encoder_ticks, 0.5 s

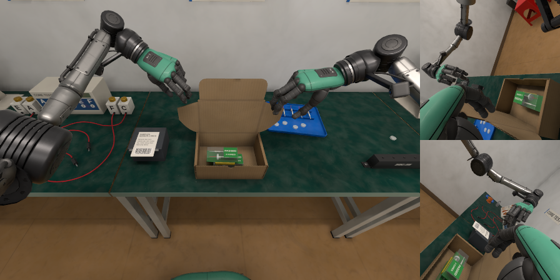R joints 50 57 -33 87 122 -84 -72, 481 -229 251, 6 38 -92, -2 93 38, 53, tips 15 13 124, 24 81 126, 6 81 125, -10 40 66, -22 39 59. L joints 73 13 -34 47 91 -103 -107, 580 70 245, 18 -37 -91, 64 75 -18, 53, tips 15 -13 124, 24 -81 125, 7 -80 125, -10 -40 67, -21 -39 60. Torso joints 298. Base. Head -3 43. Camera 113 -4 552, 67 -4 -74, -5 -100 0
2616,2697,1675,3040,3431,1097,1234,53,15,13,124,24,81,126,6,81,125,-10,40,66,-22,39,59,2874,2201,1666,2583,3088,875,831,53,15,-13,124,24,-81,125,7,-80,125,-10,-40,67,-21,-39,60,298,0,0,2048,2015,2542

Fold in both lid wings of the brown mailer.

2851,2492,1601,2637,3279,831,783,53,14,13,124,24,80,126,6,82,125,-10,40,66,-21,39,59,2873,2202,1666,2585,3088,875,832,53,15,-13,124,24,-81,125,7,-80,125,-10,-41,66,-21,-39,59,298,0,0,2048,2013,2542
